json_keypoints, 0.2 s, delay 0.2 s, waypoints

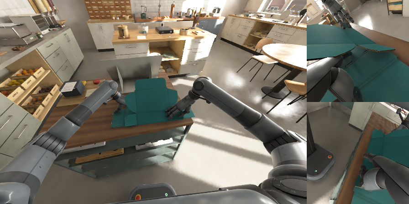R 473 -230 904, -15 -21 -97, 2 98 -22, 50, tips 28 82 93, 33 143 96, 6 153 102, -23 152 86. L 571 132 855, -10 9 -99, 2 100 9, 96, tips 19 34 111, 34 -144 95, 6 -159 93, -22 -149 91. Base. Camera 121 -7 1413, 69 -6 -72, -9 -100 0
{"right": {"points": [491.0, -203.9, 1019.6, 472.2, -263.5, 911.5, 473.8, -195.6, 896.2], "thumb": [28.0, 81.6, 92.8], "index": [33.3, 142.7, 96.3], "middle": [5.6, 152.6, 101.7], "ring": [-22.8, 152.2, 85.7]}, "left": {"points": [582.8, 121.4, 973.7, 572.5, 190.0, 859.9, 569.7, 74.5, 849.7], "thumb": [19.2, 33.8, 110.9], "index": [33.5, -144.2, 94.9], "middle": [5.6, -159.4, 92.9], "ring": [-22.5, -149.2, 90.8]}, "base": [0.0, 0.0, 0.000]}

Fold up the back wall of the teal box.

{"right": {"points": [497.9, -200.2, 1015.3, 473.4, -265.2, 911.4, 476.3, -198.3, 892.2], "thumb": [28.1, 81.5, 92.8], "index": [33.9, 143.5, 95.8], "middle": [5.6, 153.6, 100.8], "ring": [-21.8, 142.8, 99.3]}, "left": {"points": [585.1, 121.6, 953.6, 571.9, 192.1, 841.3, 568.9, 76.7, 829.2], "thumb": [20.2, 29.8, 113.9], "index": [33.4, -144.4, 94.0], "middle": [5.6, -147.7, 107.1], "ring": [-22.3, -147.8, 93.7]}}
